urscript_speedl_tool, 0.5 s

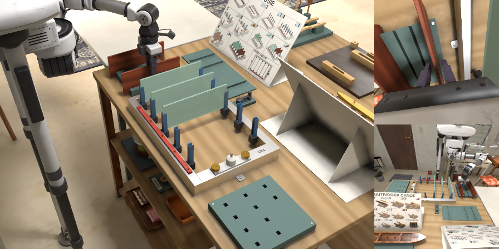R -141 904 1385, 0 100 0, 49 0 -87, 28. Base. Camera 992, 0 65 76, 100 0 0

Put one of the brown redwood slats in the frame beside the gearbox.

speedl(in_tool([0.000, 0.000, 0.004, 0.00, 0.00, 0.00]), a=5)
rq_move(255)
set_base([0.000, 0.000, 0.000])
